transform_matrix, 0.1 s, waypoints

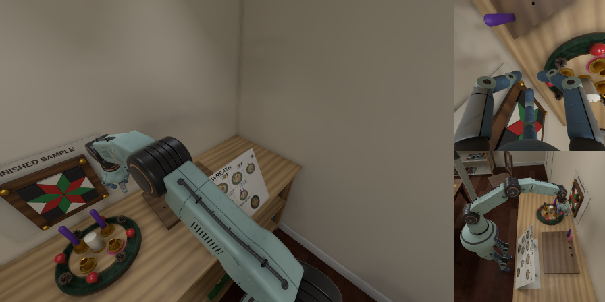R 723 109 205, 29 1 -96, -47 87 -14, 32, tips 0 -24 147, 21 12 146, -21 12 147. Base. Camera 30 148 782, 56 -57 -60, -71 -70 0
matrix: -0.833 -0.469 0.292 0.723 -0.489 0.872 0.006 0.109 -0.258 -0.138 -0.956 0.205; gripper: 0.032; thumb: 0.000 -0.024 0.147; index: 0.021 0.012 0.146; middle: -0.021 0.012 0.147
base: 0.000 0.000 0.000

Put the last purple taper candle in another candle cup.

matrix: -0.789 -0.534 0.303 0.742 -0.553 0.833 0.029 0.053 -0.268 -0.145 -0.953 0.199; gripper: 0.033; index: 0.021 0.013 0.147; middle: -0.022 0.012 0.147
base: 0.000 0.001 0.000
